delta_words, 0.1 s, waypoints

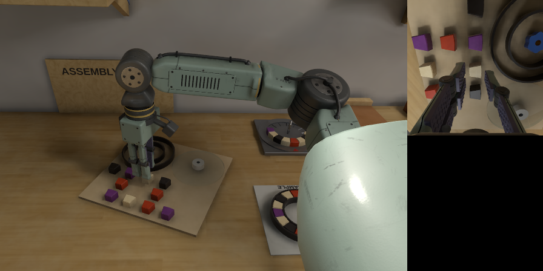R -125 483 565, 0 100 0, 35 0 94, 29. Base. Camera 543, 2 57 82, 100 -3 0

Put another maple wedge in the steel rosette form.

R down 20 tipaway 0 B500500500
